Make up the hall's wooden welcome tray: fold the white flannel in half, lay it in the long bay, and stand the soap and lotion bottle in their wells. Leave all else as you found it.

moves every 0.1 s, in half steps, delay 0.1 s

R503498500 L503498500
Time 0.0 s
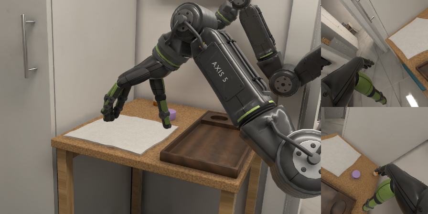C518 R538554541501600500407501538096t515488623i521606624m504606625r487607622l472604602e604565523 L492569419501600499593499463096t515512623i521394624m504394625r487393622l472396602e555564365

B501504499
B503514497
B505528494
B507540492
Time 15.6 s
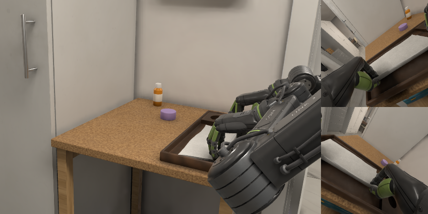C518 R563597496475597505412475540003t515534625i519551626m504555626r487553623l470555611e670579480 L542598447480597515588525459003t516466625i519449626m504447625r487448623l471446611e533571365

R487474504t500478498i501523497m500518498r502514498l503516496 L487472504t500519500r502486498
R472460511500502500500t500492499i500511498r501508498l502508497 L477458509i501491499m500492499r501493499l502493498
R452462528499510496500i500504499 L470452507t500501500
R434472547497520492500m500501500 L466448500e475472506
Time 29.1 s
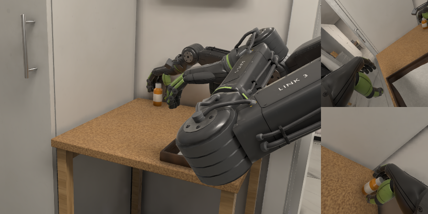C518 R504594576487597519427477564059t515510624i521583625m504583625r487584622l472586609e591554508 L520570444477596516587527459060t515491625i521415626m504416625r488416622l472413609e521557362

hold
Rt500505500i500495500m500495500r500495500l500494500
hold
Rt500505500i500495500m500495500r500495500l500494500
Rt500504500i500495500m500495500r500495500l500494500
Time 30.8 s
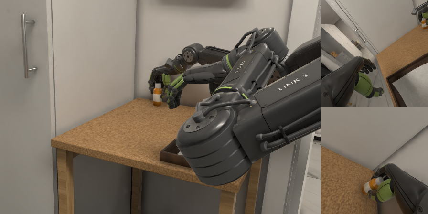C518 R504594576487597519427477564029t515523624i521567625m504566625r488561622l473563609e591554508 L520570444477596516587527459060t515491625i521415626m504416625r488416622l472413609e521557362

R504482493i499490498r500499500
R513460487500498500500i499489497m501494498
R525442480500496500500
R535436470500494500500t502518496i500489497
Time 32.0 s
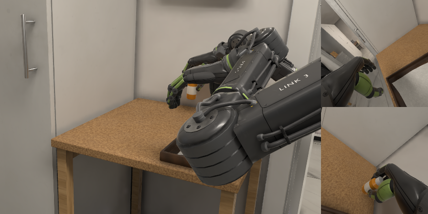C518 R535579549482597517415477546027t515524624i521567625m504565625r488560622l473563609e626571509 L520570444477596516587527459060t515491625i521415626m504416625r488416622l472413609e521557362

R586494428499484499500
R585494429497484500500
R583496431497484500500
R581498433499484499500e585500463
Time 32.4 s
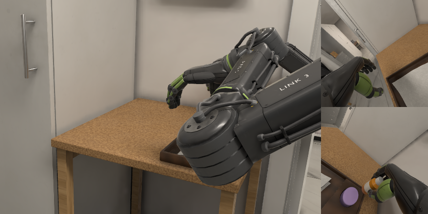C518 R554578534480597514410476536027t515524624i521567625m504565625r488560622l473563609e647573505 L520570444477596516587527459060t515491625i521415626m504416625r488416622l472413609e521557361

R573504438500484500500e578500456
R566512445500486500500
R558514450499488499500
R549512459500490497500
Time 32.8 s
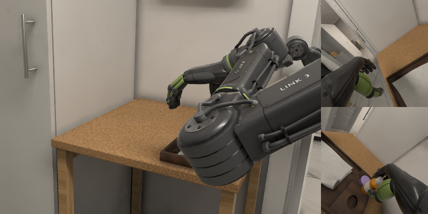C518 R567580522479597512406476526027t515524624i521567625m504565625r488560622l473563609e665574496 L520570444477596516587527459060t515491625i521415626m504416625r488416622l472413609e521557361

R534508472
R516504487500498500500
R504500496
hold
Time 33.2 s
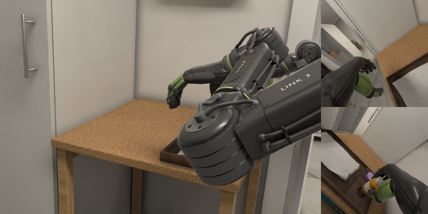C518 R575582516479597511405477522027t515524624i521567625m504565625r488560622l473563609e673573489 L520570444477596516587527459060t515491625i521415626m504416625r488416622l472413609e521557362

hold
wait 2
R499500499
hold
hold
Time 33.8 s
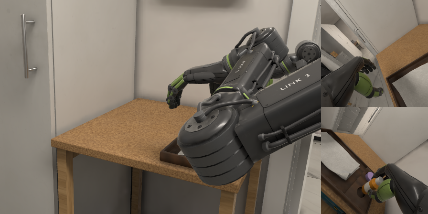C518 R575582517479597511405477522027t515524624i521567625m504565625r488560622l473563609e673573489 L520570444477596516587527459060t515491625i521415626m504416625r488416622l472413609e521557362

hold
R501510496
R503522494
R503526494
R501522496
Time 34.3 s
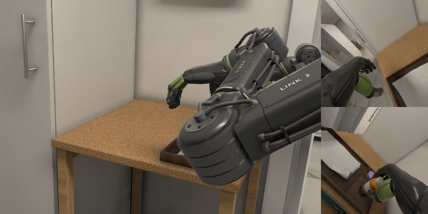C518 R575585516479597511405477522027t515524624i521567625m504565625r488560622l473563609e674573487 L520570444477596516587527459060t515491625i521415626m504416625r488416622l472413609e521557362

R500518497
R501518499
R501516499
R500514497
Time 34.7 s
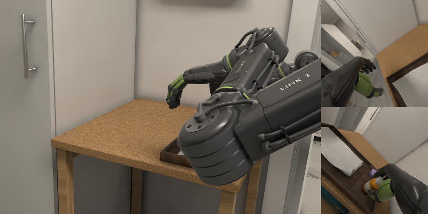C518 R575590516479597511405477522027t515524624i521567625m504565625r488560622l473563609e675574484 L520570444477596516587527459060t515491625i521415626m504416625r488416622l472413609e521557362

R500508497
hold
hold
Rt501516496i500490497m501495498
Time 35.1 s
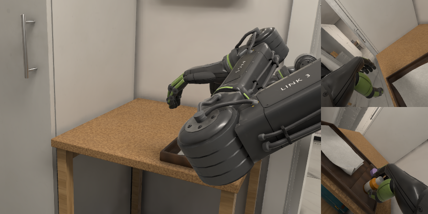C518 R575591516479597511405477522027t515524624i521567625m504566625r488560622l473563609e676574483 L520570444477596516587527459060t515491625i521415626m504416625r488416622l472413609e521557362

Rt500505499i500496499m500498499
Rt500499500i500501500m500501500r500501500l500501500
Rt500497500i500503500m500503500r500504500l500504500
Rt500495500i500505500m500505500r500506500l500506500
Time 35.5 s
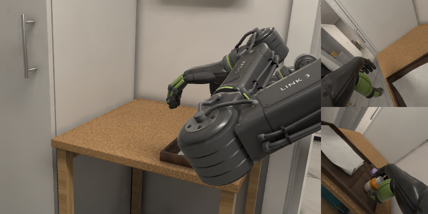C518 R575592516479597511405477522030t515523624i521569625m504568625r488561622l473564609e675574483 L520570444477596516587527459060t515491625i521415626m504416625r488416622l472413609e521557362

Rt500485500i500514500m500514500r500520500l500516501
Rt500489500i500512500m500514500r500518500l500515500
Rt500494500i500507500m500509500r500513499
Rl500506499
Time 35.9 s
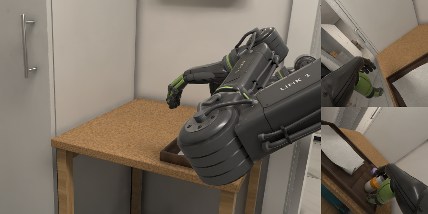C518 R575592516479597511405477522056t515511624i521582626m504582625r488580622l473580609e676574483 L520570444477596516587527459060t515491625i521415626m504416625r488416622l472413609e521557362

Rr500502500l500504500
R500494497
R500474497
R500450497
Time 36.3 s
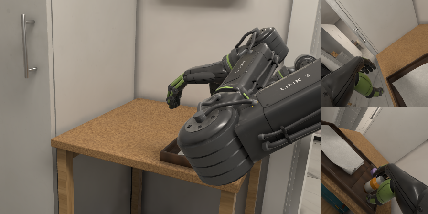C518 R575592516479597511405477522057t515511624i521582626m504583625r487583622l473585609e676574483 L520570444477596516587527459060t515491625i521415626m504416625r488416622l472413609e521557362

R499436499
R494430500
R470428501497498500500
R445428504e427488582
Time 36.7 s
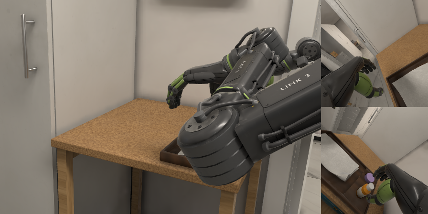C518 R574578516479597511405477522057t515511624i521582626m504583625r487583622l473585609e673572491 L520570444477596516587527459060t515491625i521415626m504416625r488416622l472413609e521557362

R426432509497500500500
R424438509497500500500
R435448506
R455460503499500501500
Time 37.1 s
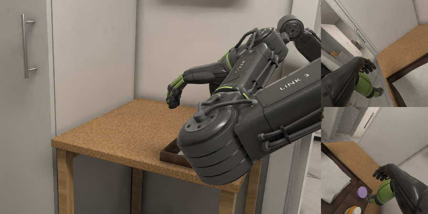C518 R559564519479597509405478522057t515511624i521582626m504583625r487583622l473585609e655567509 L520570444477596516587527459060t515491625i521415626m504416625r488416622l472413609e521557361

R477476500
R494490497
hold
hold
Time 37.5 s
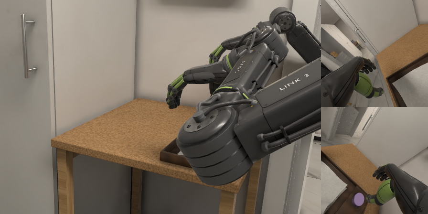C518 R554561519479597508405478522057t515511624i521582626m504583625r487583622l473585609e648564514 L520570444477596516587527459060t515491625i521415626m504416625r488416622l472413609e521557362

hold
hold
hold
hold
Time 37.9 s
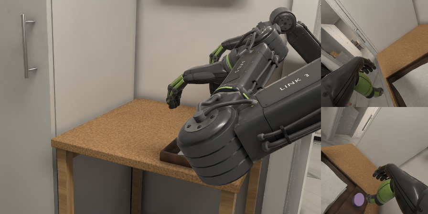C518 R554561519479597508405478522057t515511624i521582626m504583625r487583622l473585609e648565514 L520570444477596516587527459060t515491625i521415626m504416625r488416622l472413609e521557361

hold
hold
hold
hold
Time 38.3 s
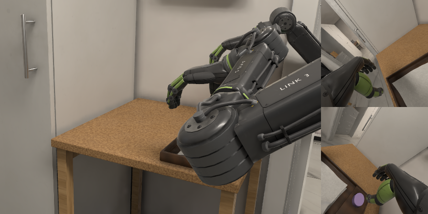C518 R554561519479597508405477522057t515511624i521582626m504583625r487583622l473585609e648565514 L520570444477596516587527459060t515491625i521415626m504416625r488416622l472413609e521557361

done
